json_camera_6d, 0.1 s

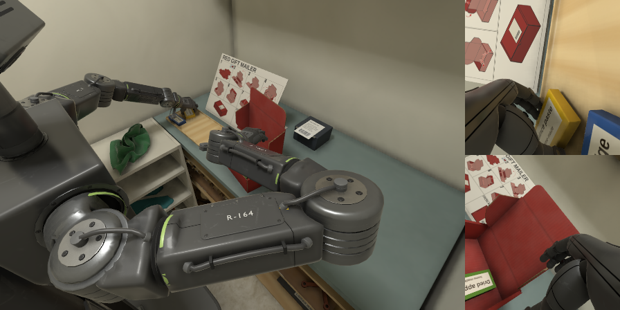R 58 -19 712, 29 48 83, 42 -84 34, 66, tips 13 0 104, 18 79 105, 3 78 106, -11 79 102, -23 80 90. L -230 -230 1231, -14 25 96, -94 28 -21, 47, tips 13 -7 105, 18 -66 105, 3 -67 105, -10 -60 102, -23 -62 92. Base. Camera 1488, -6 -71 -70
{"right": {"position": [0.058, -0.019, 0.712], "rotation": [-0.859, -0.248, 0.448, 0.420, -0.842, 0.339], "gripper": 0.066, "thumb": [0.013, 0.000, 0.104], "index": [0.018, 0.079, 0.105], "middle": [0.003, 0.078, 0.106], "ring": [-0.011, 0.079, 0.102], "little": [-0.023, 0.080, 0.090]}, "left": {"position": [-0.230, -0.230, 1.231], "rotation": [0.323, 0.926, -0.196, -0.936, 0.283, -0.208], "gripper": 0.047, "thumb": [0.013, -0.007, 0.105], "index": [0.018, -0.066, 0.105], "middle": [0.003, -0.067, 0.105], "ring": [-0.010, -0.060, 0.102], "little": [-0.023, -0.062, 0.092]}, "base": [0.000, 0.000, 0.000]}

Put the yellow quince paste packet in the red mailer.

{"right": {"position": [0.058, -0.019, 0.711], "rotation": [-0.859, -0.248, 0.448, 0.420, -0.842, 0.338], "gripper": 0.066, "thumb": [0.013, 0.000, 0.104], "index": [0.018, 0.079, 0.105], "middle": [0.003, 0.079, 0.106], "ring": [-0.011, 0.079, 0.102], "little": [-0.023, 0.080, 0.090]}, "left": {"position": [-0.216, -0.235, 1.188], "rotation": [0.243, 0.949, -0.203, -0.964, 0.213, -0.159], "gripper": 0.032, "thumb": [0.014, -0.020, 0.104], "index": [0.018, -0.057, 0.104], "middle": [0.003, -0.062, 0.104], "ring": [-0.010, -0.059, 0.102], "little": [-0.023, -0.061, 0.092]}, "base": [0.000, 0.000, 0.000]}
